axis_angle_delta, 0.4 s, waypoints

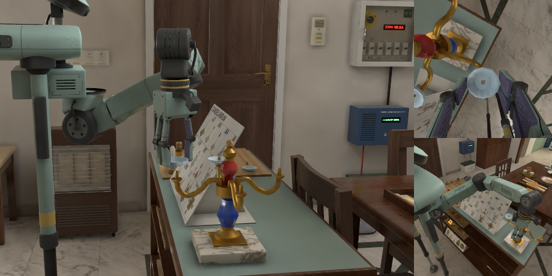R 394 -518 233, 2 0 -100, -94 -34 -2, 54. Base. Camera 139 -1622 515, 28 94 -21, 96 -28 2

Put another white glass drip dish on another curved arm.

position: 0.1 -0.4 -0.2; rotation: -0.89 0.45 -0.07 0.6; gripper: 4.6
base: 0.0 0.0 0.0
